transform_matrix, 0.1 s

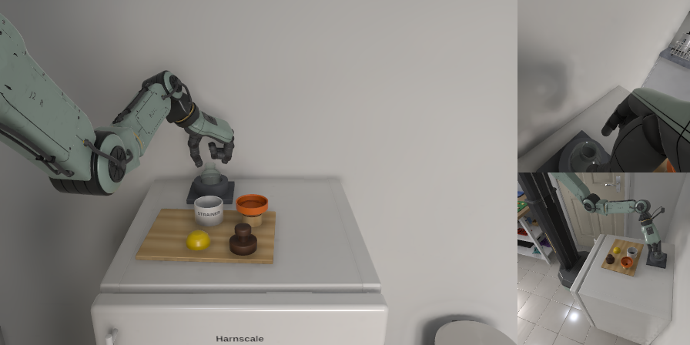R 840 -81 109, 28 14 -95, 44 -90 0, 31, tips 19 22 148, 20 91 150, 8 52 86, -13 49 78. Camera -272 -370 551, 91 14 -39, 15 -99 0
matrix: 0.850 0.445 0.281 0.840 0.423 -0.896 0.138 -0.081 0.313 0.002 -0.950 0.109; gripper: 0.031; thumb: 0.019 0.022 0.148; index: 0.020 0.091 0.150; middle: 0.008 0.052 0.086; ring: -0.013 0.049 0.078

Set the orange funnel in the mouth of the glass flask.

matrix: 0.861 0.417 0.292 0.807 0.395 -0.909 0.131 -0.106 0.321 0.003 -0.947 0.122; gripper: 0.045; thumb: 0.019 0.011 0.148; index: 0.020 0.102 0.150; middle: 0.008 0.052 0.088; ring: -0.014 0.049 0.079
